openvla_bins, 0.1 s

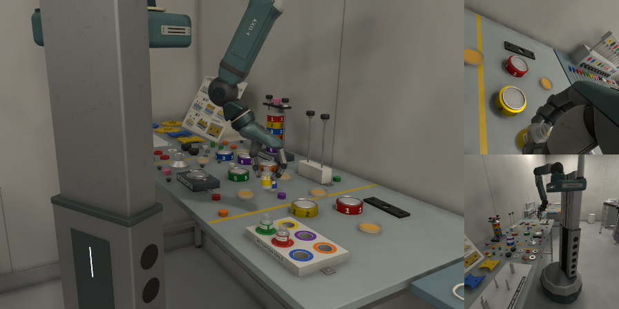R 89 49 1038, -1 96 27, 96 9 -27, 23, tips 16 28 124, 23 66 125, 6 66 125. Base. Camera 444, 1 -96 -27

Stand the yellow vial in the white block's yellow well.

135 134 113 127 136 130 23 128 128 128 128 128 128 128 128 128 128 128 128
